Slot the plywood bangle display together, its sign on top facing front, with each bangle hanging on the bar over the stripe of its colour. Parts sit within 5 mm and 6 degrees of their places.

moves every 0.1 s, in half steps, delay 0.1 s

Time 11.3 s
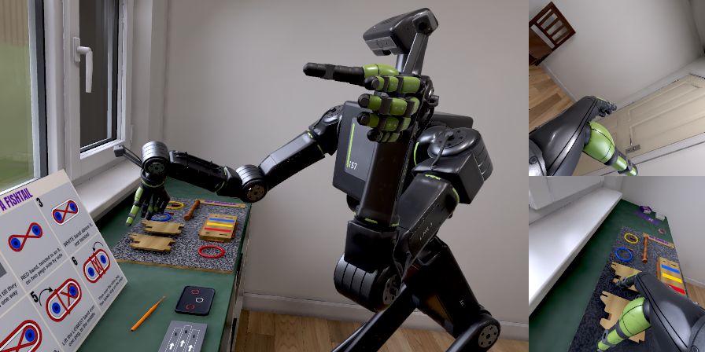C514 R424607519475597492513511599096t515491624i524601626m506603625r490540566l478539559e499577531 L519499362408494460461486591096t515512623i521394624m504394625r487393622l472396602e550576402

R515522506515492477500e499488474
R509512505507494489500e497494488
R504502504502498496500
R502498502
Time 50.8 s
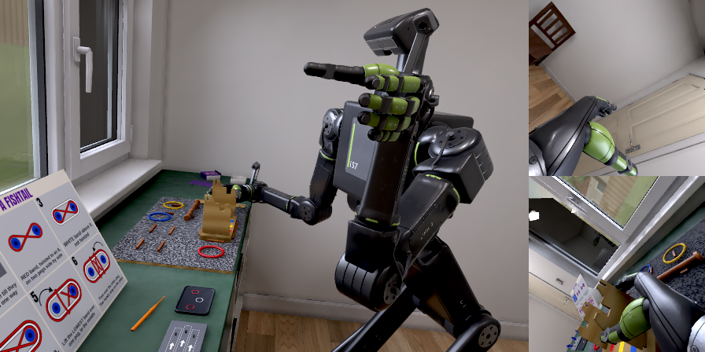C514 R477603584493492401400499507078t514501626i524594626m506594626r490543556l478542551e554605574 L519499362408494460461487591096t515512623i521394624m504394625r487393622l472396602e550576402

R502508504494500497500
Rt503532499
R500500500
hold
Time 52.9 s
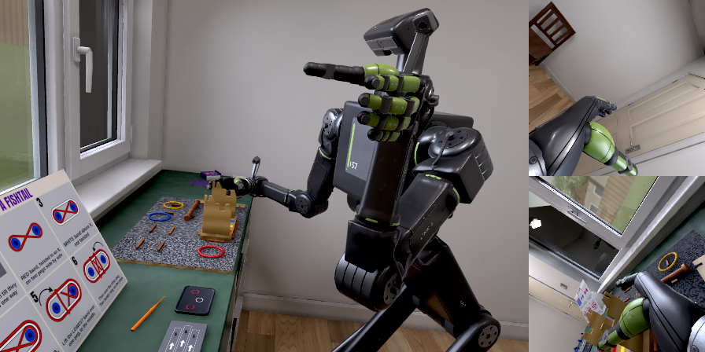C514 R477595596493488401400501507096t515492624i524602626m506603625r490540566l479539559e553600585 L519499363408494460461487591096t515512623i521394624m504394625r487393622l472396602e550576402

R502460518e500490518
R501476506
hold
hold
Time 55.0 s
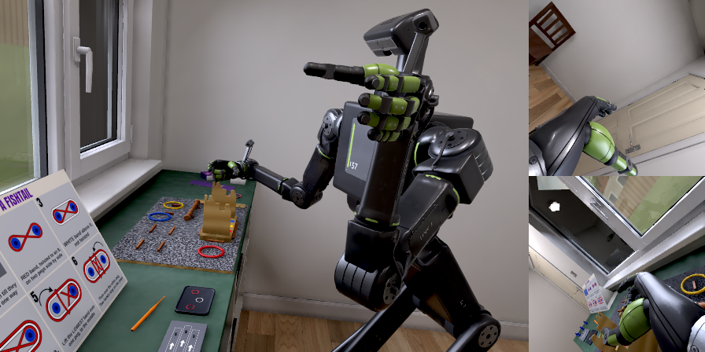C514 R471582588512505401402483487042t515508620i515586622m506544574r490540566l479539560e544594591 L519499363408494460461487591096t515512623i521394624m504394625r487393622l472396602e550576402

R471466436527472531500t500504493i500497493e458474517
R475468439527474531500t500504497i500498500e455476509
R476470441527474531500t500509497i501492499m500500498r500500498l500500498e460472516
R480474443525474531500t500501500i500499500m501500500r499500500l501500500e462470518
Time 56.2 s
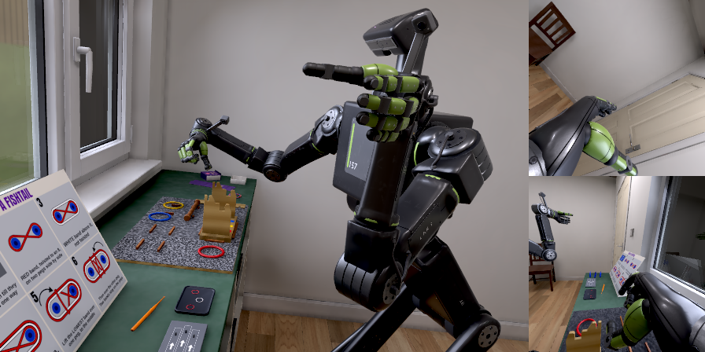C514 R459572553534575444460457419034t515513611i515581612m506544574r490540565l478539559e518574598 L519499362408494460461487591096t515512623i521394624m504394625r487393622l472396602e550576402

R494506461523472531500r500500501e468470498
R494510465523472531500e470474495
R494512465523468531500e471472493
R496516467523468531500e469476488
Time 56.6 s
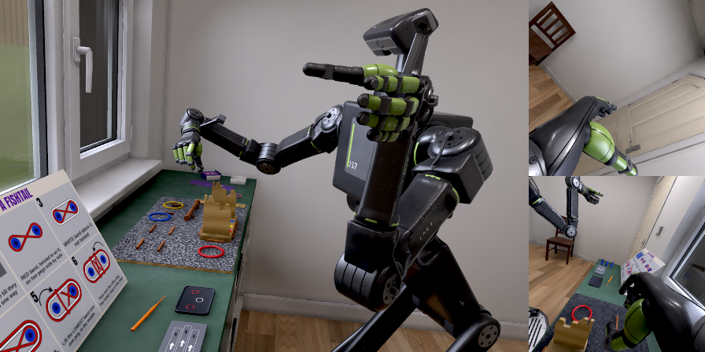C514 R457575546525590465488467406035t515512611i515581612m506544574r490540566l478539559e511568596 L519499362408494460461487591096t515512623i521394624m504394625r487393622l472396602e550576402

R495520471523468529500e473480487
R495524473523468527500e475478489
R495526477523468525500e477482485
R496528481522468523500e478490481
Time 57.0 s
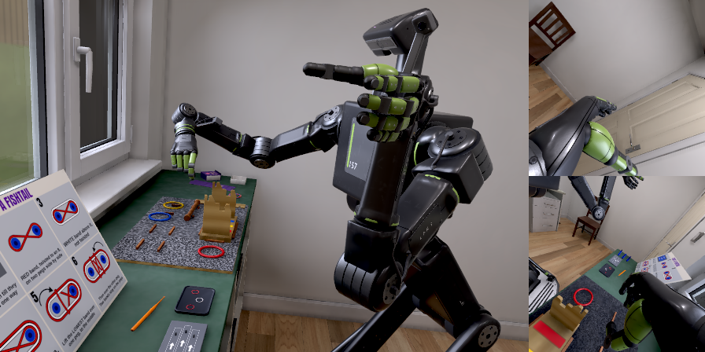C514 R454581541511599487517485403035t515512611i515581612m506544574r490540566l478539559e506564594 L519499362408494460461487591096t515512623i521394624m504394625r487393622l472396602e550576402

R498522486518474518500e483490488
R499514490513484513500e490486499
R500504496505492507500e496488502
hold
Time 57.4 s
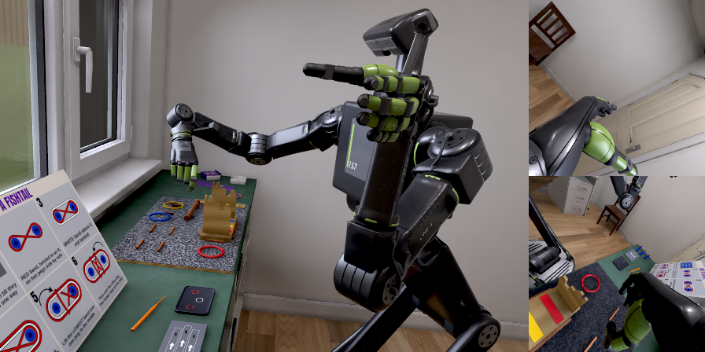C514 R453585539500600500535500406035t515512611i515581612m506544574r490540566l478539559e503561592 L519499362408494460461487591096t515512623i521394624m504394625r487393622l472396602e550576402

R502498500
hold
B500499499
B500494494
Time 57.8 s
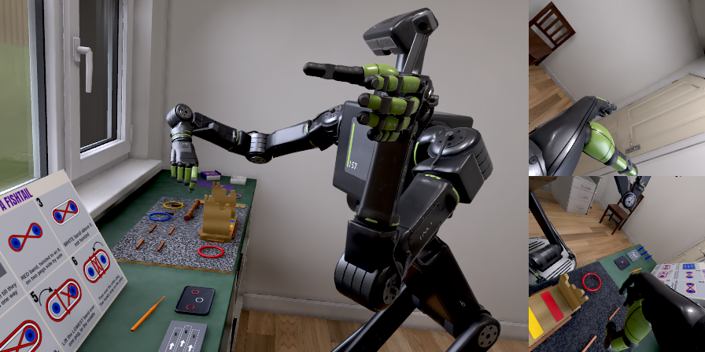C514 R453586539500600500535500406035t515512611i515581612m506544574r490540566l478539559e503561593 L519499362408494460461487591096t515512623i521394624m504394625r487393622l472396602e550576402

B499483484
B499471472
B498460461
B498452453
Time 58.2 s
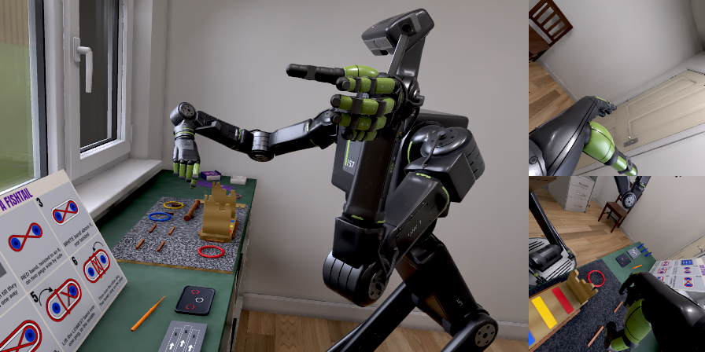C514 R453585554500600500529500404035t515512611i515581612m506544574r490540566l478539559e508561610 L509500374406494466467486593096t515512623i521394624m504394625r487393622l472396602e539575416

B497446448
B496442444
B496442444
B496445446
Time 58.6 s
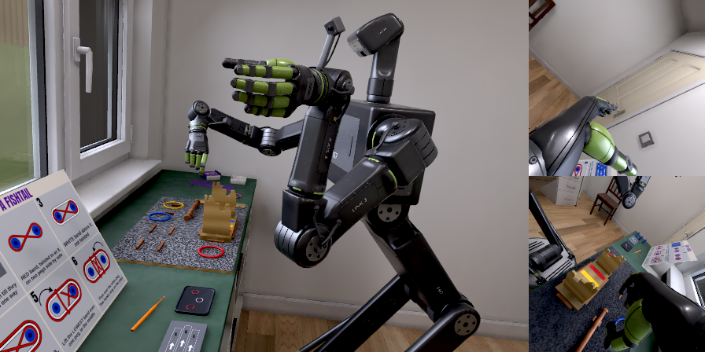C514 R457586600500600500513500401035t515512611i515581612m506544574r490540566l478539559e521561646 L483499413402494482482487598096t515512623i521394624m504394625r487393622l472396602e520576449

B497450451
B497457457
B498466467
B499477478
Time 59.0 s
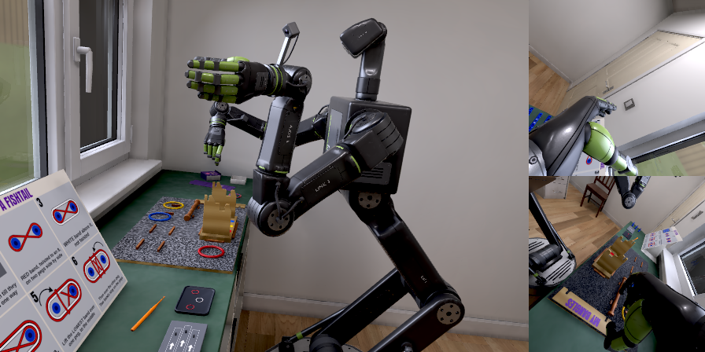C514 R466586635500600499500499400035t515512611i515581612m506544574r490540566l478539559e532561667 L467499447400494494495487599096t515512623i521394624m504394625r487393622l472396602e511576472

B500489489
hold
hold
hold
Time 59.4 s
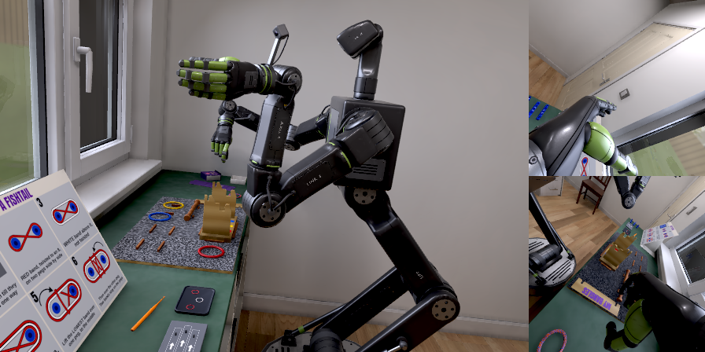C514 R470585645500600500496500400035t515512611i515581612m506544574r490540566l478539559e537561675 L463499457400494498499486599096t515512623i521394624m504394625r487393622l472396602e508576481

hold
hold
hold
hold
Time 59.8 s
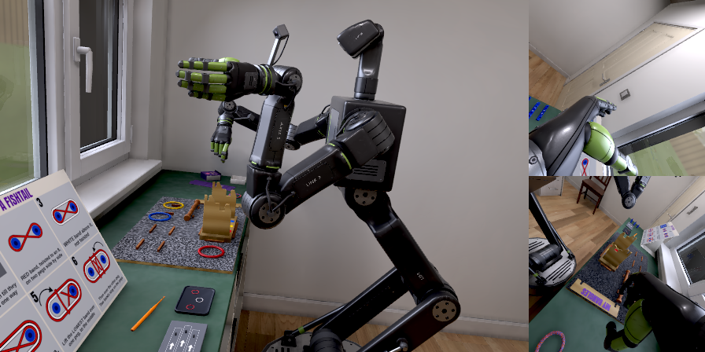C514 R470586645500600500496500400035t515512611i515581612m506544574r490540566l478539559e537561675 L463499457400494498499487599096t515512623i521394624m504394625r487393622l472396602e508576481

hold
R503522482
R504548470
R504570457
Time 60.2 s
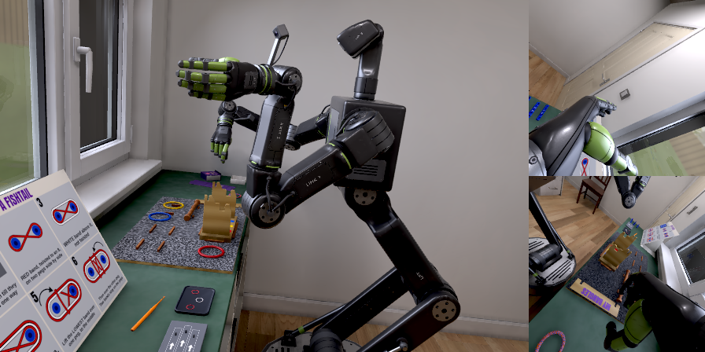C514 R470587644500600500496500400035t515512611i515581612m506544574r490540566l478539559e538562675 L463499457400494498499487599096t515512623i521394624m504394625r487393622l472396602e508576482

R505580451
R506584448
R505580451
R503564460501502502500
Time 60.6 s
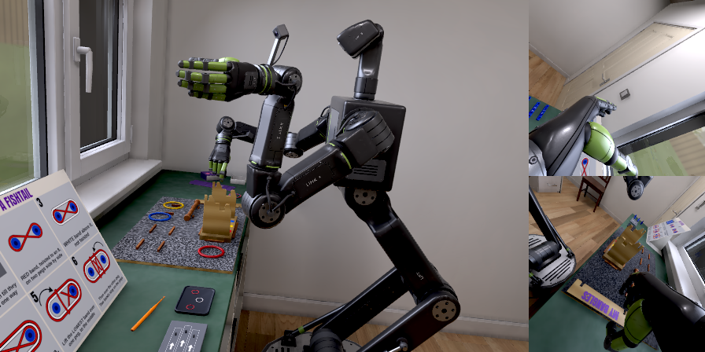C514 R471607633500600500496500400035t515512611i515581612m506544574r490540566l478539559e540572670 L463499457400494498499487599096t515512623i521394624m504394625r487393622l472396602e508576482

R504546472
R504522484
hold
hold
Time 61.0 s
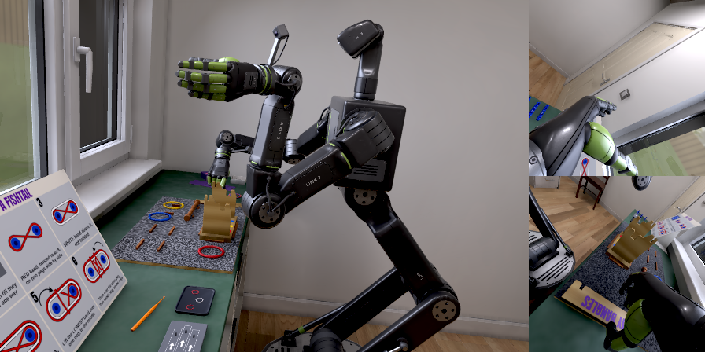C514 R471616628500600500495500400035t515512611i515581612m506544574r490540566l478539559e541575669 L463499457400494498499487599096t515512623i521394624m504394625r487393622l472396602e508576482

hold
hold
R498518501
R496538501498500501500
R498540501
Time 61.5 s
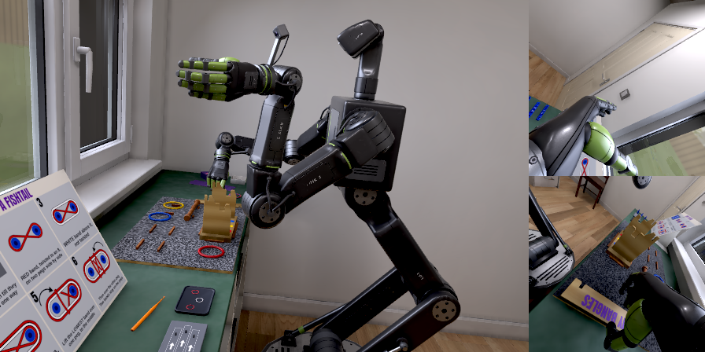C514 R470620628499600499495499400035t515512611i515581612m506544574r490540566l478539559e541576668 L463499457400494498499487599096t515512623i521394624m504394625r487393622l472396602e508576482

R500530500
R502522499
R502516499
R502508499
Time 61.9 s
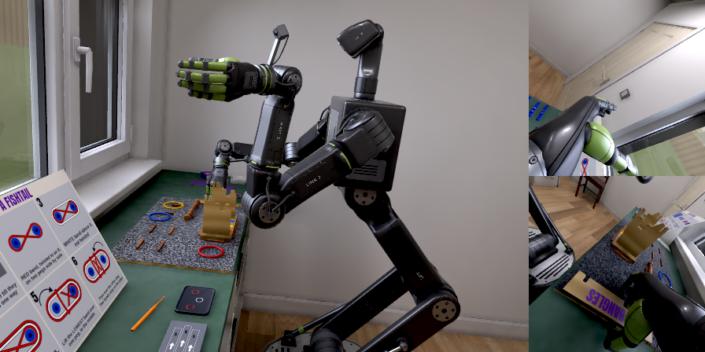C514 R470625628499600499495499400035t515512611i515581612m506544574r490540566l478539559e541578666 L463499457400494498499487599096t515512623i521394624m504394625r487393622l472396602e508576482

hold
hold
Rt501505496i501494497
Rt502512496i502488497
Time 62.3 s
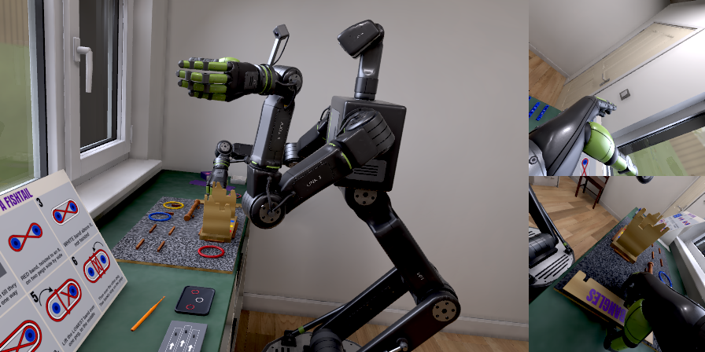C514 R470625628499600498495498400033t516514610i515580611m506544574r490540566l478539559e541578666 L463499457400494498499487599096t515512623i521394624m504394625r487393622l472396602e508576482

hold
Rt500505499i501494499
Rt500501499i500498499
Rt500503498i501496498m500500498r500500499l501500499
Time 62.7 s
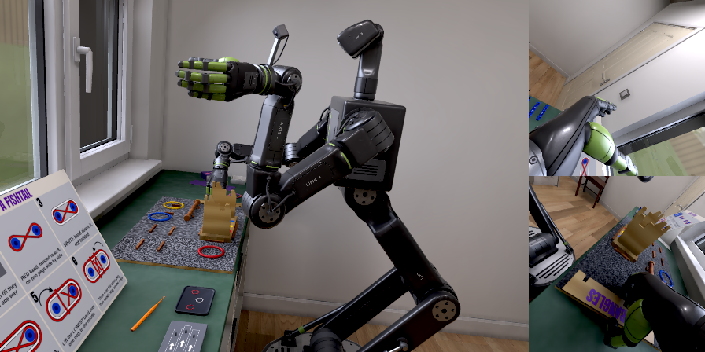C514 R470626628499600499495499400025t516518608i517572609m506544574r490540566l478539559e541578666 L463499457400494498499487599096t515512623i521394624m504394625r487393622l472396602e508576482

Rt500504498m500500497r500500497l501500497
Rm500500497
Rt500504499i501494498m500500497r500500497l500500497
R500490500m500500497r500500497l500500498
